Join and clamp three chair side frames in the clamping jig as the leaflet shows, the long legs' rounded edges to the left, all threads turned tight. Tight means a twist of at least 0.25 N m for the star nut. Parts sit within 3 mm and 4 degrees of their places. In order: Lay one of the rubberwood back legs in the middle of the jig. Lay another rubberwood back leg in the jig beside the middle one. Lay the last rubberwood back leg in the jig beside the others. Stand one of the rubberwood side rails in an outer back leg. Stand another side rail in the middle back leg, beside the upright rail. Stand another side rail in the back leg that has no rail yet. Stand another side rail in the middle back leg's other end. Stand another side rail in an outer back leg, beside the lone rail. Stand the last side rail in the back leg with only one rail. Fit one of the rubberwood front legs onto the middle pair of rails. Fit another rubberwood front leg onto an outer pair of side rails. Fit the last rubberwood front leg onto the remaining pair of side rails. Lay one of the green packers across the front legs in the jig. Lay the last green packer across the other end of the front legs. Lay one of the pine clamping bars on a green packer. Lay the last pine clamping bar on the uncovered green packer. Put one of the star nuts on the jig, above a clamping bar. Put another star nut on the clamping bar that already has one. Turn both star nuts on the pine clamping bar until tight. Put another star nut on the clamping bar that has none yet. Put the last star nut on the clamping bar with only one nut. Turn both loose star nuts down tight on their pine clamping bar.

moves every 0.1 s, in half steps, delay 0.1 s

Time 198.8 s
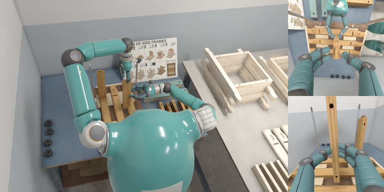C550 R500792500403500475475500597013t500481645i512511647m488511646e609780463 L493757497503600501527500404030t500524645i512477647m488477647e438683448

L500526498m500505500
L500512500t500496500i500506499m500505500e504498500
Lt500496500i500505500m500505500
L500500500t500496500i500504500m500505500
Lt500496500i500504500m500505500
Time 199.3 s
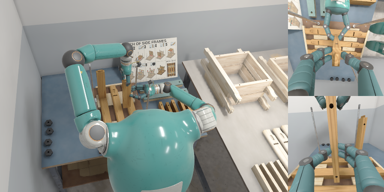C550 R500792500403500475475500597013t500481645i512511647m488511646e609780463 L493762497503600501527500404020t500520645i512483646m488482647e438683449

Lt500501500i500499500m500505500
Lt500496499i500503499m500503499
Lt500486494i500510496m500509496
Rt500517493i500486494m500486494 Lt500478490i500516493m500515493
R502500500t500506498i500495498m500495498 Lt500477489i500517493m500517492
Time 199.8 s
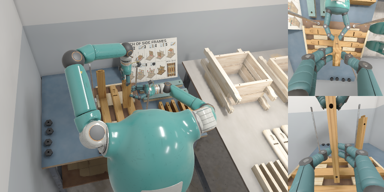C550 R500792500403500475475500597013t500481645i512511647m488511646e609780463 L493762497503600501527500404015t500518645i512485646m488486647e438683449

Rt500499500i500501500m500501500 Li500517493
R504500502t500498500i500502500m500502500
R508500503t500497500i500503500m500503500
R531500508t500496500i500504500m500504500
R555502514502500498500t500492500i500511500m500511500
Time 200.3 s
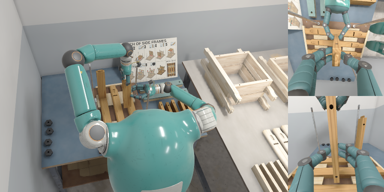C550 R502792501403500475475500597019t500478645i512514647m488514647e609780463 L493763497503600501527500404013t500516645i512486646m488486646e438683449

R557500514511496493500t500495500
R546498507523492486500t500502500i500504500m500504500
R534496501540482475500t500505500
R531496494555474466500e529428540 L498498502
R531496490561470462500e527420540 L491494513
